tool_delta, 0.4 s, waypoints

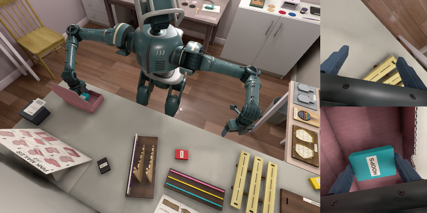R -519 932 699, 1 100 0, 40 -1 92, 74. L 383 816 379, 0 100 0, 99 0 11, 93. Base. Camera 976, 0 83 56, 100 -1 0

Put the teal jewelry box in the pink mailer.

R500500525500500500499 B500500500
